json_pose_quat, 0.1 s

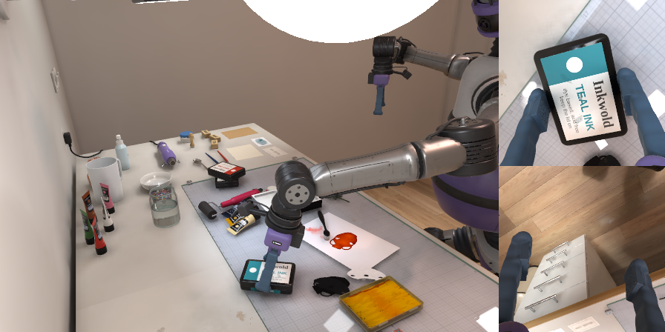R 370 -90 160, 0 0 -100, 0 100 0, 100. L 511 721 27, 27 4 -96, 17 -99 0, 73. Camera 278 1313 543, 37 -84 -40, -92 -38 -6
{"right": {"position": [0.370, -0.090, 0.160], "rotation": [0.000, 0.000, 1.000, 0.000], "gripper": 0.100}, "left": {"position": [0.511, 0.721, 0.027], "rotation": [0.011, -0.986, -0.085, -0.140], "gripper": 0.073}}

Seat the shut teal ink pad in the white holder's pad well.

{"left": {"position": [0.511, 0.721, 0.035], "gripper": 0.063}}
